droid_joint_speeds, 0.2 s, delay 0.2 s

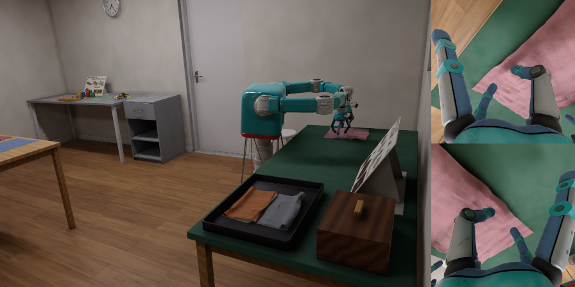R joints 91 28 -74 84 -91 88 87, 482 -34 46, 1 -1 -100, -98 22 -1, 41, tips 0 -27 123, 96 0 109, 0 27 123, -92 0 112. L joints 85 46 -73 86 -89 88 44, 527 177 48, 0 0 -100, 97 -23 0, 37, tips 0 26 122, 94 0 111, 0 -24 122, -94 0 110. Torso joints 321. Base. Camera 288 -2124 635, -27 92 -29, 96 26 -8

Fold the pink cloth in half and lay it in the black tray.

[0.01, -0.02, 0.00, -0.10, 0.00, 0.00, -0.08, 0.67, 0.000, 0.000, 0.000, 0.000, 0.000, 0.000, 0.000, 0.000, 0.000, 0.000, 0.000, 0.000, 0.02, -0.06, 0.00, -0.16, 0.00, 0.01, -0.09, 0.67, 0.000, 0.000, 0.000, 0.000, 0.000, 0.000, 0.000, 0.000, 0.000, 0.000, 0.000, 0.000, 0.000, 0.000, 0.000, 0.00]
